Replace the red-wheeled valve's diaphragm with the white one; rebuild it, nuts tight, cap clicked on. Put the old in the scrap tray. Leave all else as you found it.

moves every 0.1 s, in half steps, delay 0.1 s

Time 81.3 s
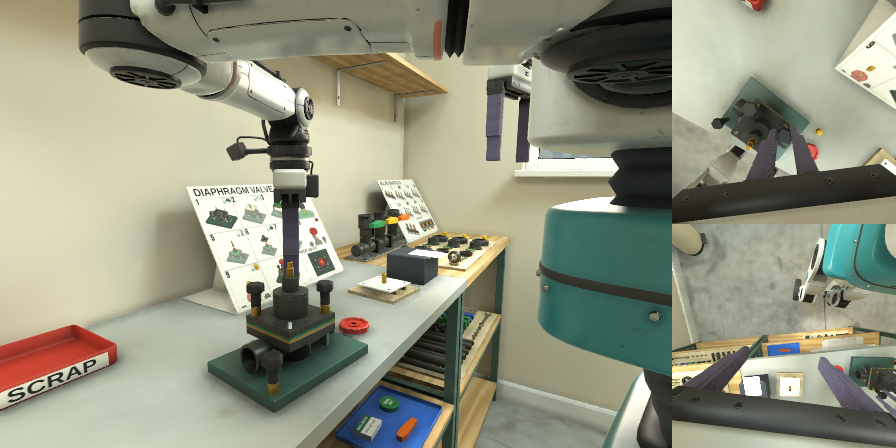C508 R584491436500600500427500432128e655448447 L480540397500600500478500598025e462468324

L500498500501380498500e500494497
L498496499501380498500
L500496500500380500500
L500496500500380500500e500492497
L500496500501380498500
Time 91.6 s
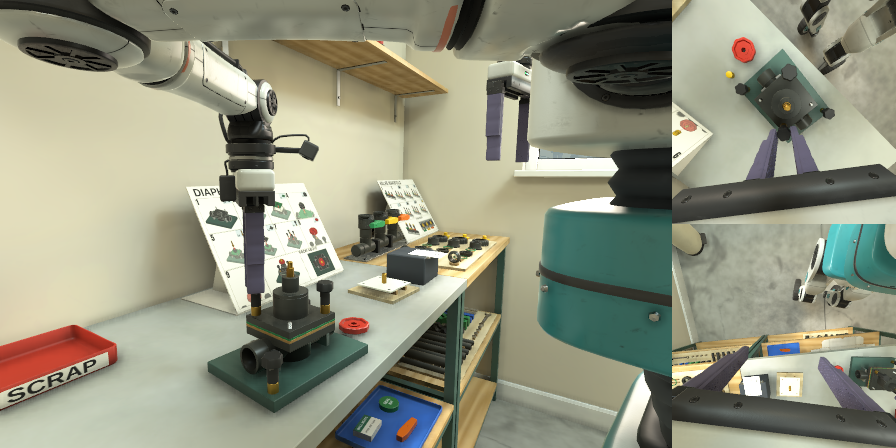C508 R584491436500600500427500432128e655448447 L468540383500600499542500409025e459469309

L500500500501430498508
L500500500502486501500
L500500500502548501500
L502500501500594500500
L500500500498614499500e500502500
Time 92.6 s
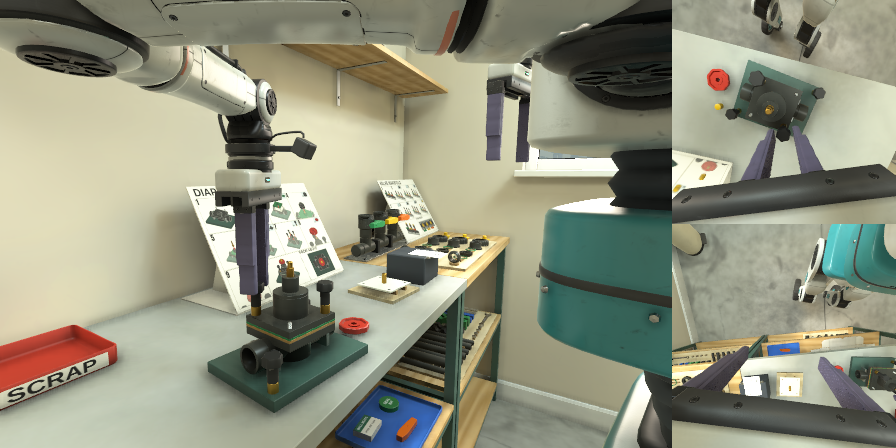C508 R584491436500600500427500432128e655448447 L468540383500600500471500404033e458469308

L500500500500618500500e500502503
L500500500499618502500
L500500500500620503500
Re498500499 L500502500500620500500e500498500
L500500500500618500500
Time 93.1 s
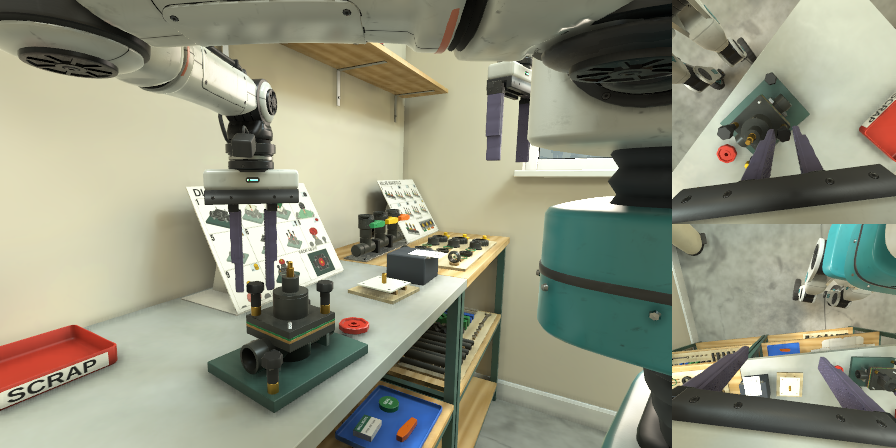C508 R584491436500600500427500432128e655447447 L468540383500600500401500484033e458470308

L500500500500618500500
L500500500500618500500
L500500500500618500500e500500500
L500500500502618501500
L500500500502618501500
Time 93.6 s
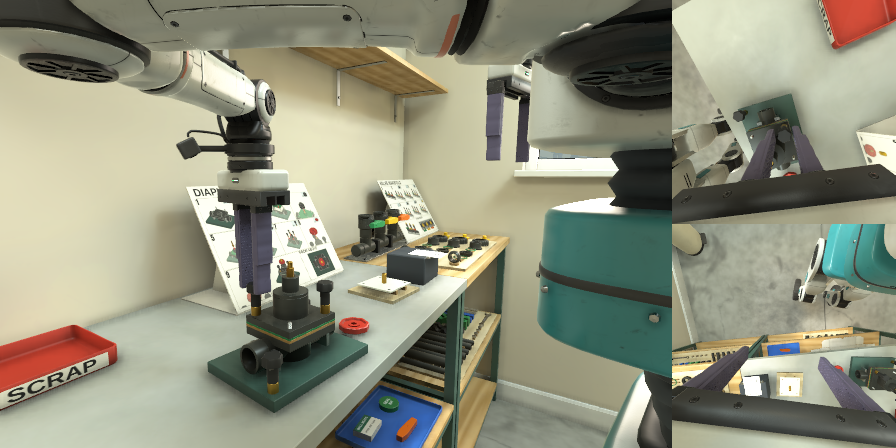C508 R584491436500600500427500432128e655447447 L468540383501600500442501581033e458470308

Re498500499 L500500500500618500500e500498500
L499500502500620500500
L499500502502620501500
L500500500502618501500e500500500
Re497506503 L500500500500618500500
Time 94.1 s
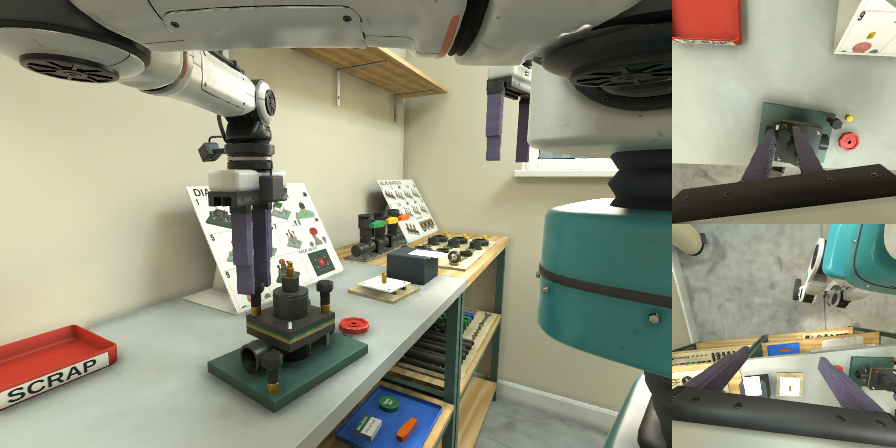C508 R584491436500600500427500432128e655447447 L468540383500600500548500588033e458471308

L500500500500610500483
L500500500500570500500
L500500500500528500500
hold
hold
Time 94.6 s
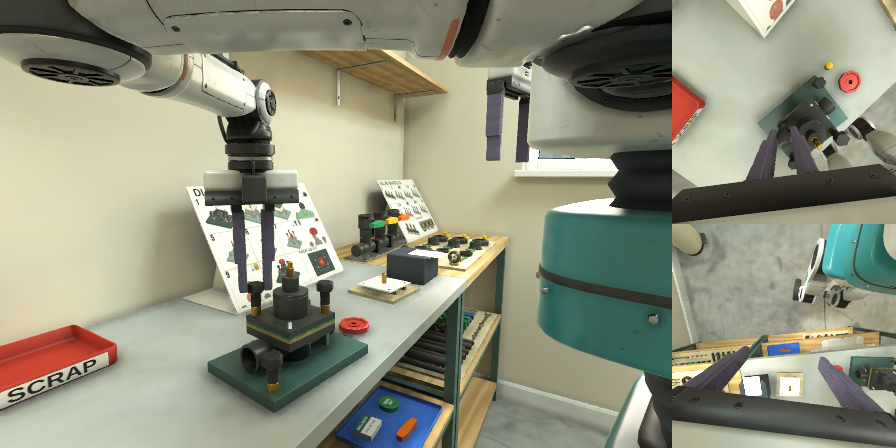C508 R584491436500600500427500432128e655448447 L468540383501600500595499530024e458471309

hold
hold
L498500499500450500500e500494500
L498500499500400500500
L498500499500382500500
Re498500499 L498500499500380500500e500496500
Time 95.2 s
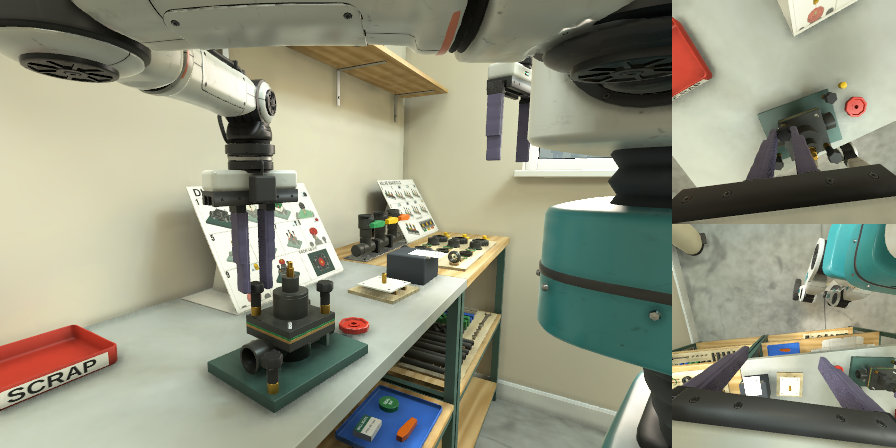C508 R584491436500600500427500432128e655448447 L468540383500600500571500570024e458471308

L498500499500380500500
L498500499500380500500
L498500499500380500500e500496497
L498500499498382499500
L498500499498382499500
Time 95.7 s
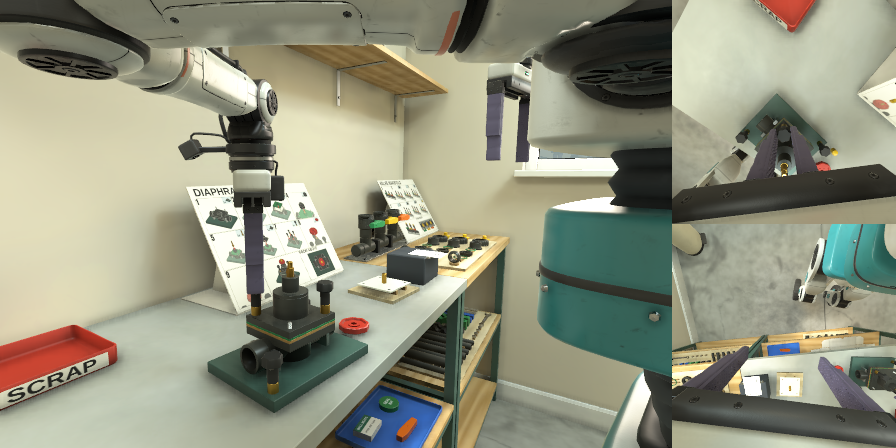C508 R584491436500600500427500432128e655448447 L468540383500600500468500595024e458470308

Re498500499 L498500499500380500500e500498500
L498500499500380500500
L498500499501380498500
L498500499501380498500e500498500
L498500499501382498500
